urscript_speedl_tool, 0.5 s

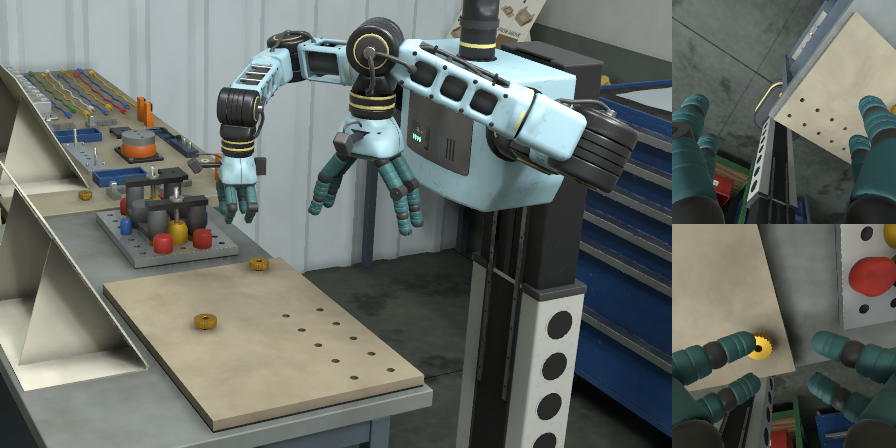R -152 727 1960, -1 100 1, -26 -1 97, 35, tips 18 -26 110, 19 26 110, -19 26 110, -19 -26 110. L 63 496 1399, 0 100 0, -88 0 47, 112, tips 19 66 131, 19 -66 131, -19 -66 131, -19 66 131. Base. Camera 831, 2 35 94, 100 -5 0

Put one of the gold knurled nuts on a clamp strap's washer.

speedl(in_tool([-0.034, -0.038, 0.048, 0.00, 0.01, -0.03]), a=5) # right
rq_move(174) # right
set_thumb([0.000, 0.000, 0.000]) # right
set_index([0.000, 0.000, 0.000]) # right
set_middle([0.000, 0.000, 0.000]) # right
set_ring([0.000, 0.000, 0.000]) # right
speedl(in_tool([0.001, 0.000, 0.000, 0.00, 0.00, 0.00]), a=5) # left
rq_move(0) # left
set_thumb([0.000, 0.000, 0.000]) # left
set_index([0.000, 0.000, 0.000]) # left
set_middle([0.000, 0.000, 0.000]) # left
set_ring([0.000, 0.000, 0.000]) # left
set_base([0.000, 0.000, 0.000])
